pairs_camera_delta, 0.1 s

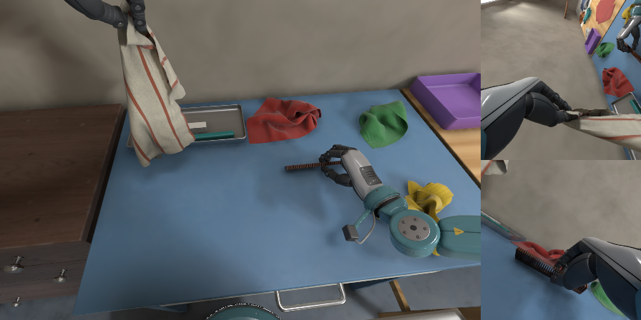R 209 10 552, -32 -7 95, -8 -99 -10, 7, tips 15 35 125, 21 57 125, 4 57 125. L -133 -177 277, -7 -7 100, -84 54 -2, 0, tips 16 -40 125, 25 -49 125, 4 -45 125. Base. Head -6 54. Camera 1262, 0 -58 -81

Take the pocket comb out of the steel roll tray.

R: position x=+0 y=+0 z=-4 rotation rx=-0.8 ry=+0.0 rz=+0.0 grip=+3 thumb thumb_x=+0 thumb_y=-1 thumb_z=+0 index index_x=+0 index_y=+2 index_z=+0 middle middle_x=+0 middle_y=+3 middle_z=+0 | L: position x=+0 y=+0 z=+0 thumb thumb_x=+2 thumb_y=-19 thumb_z=-7 index index_x=-6 index_y=+12 index_z=-5 middle middle_x=+1 middle_y=+5 middle_z=-3
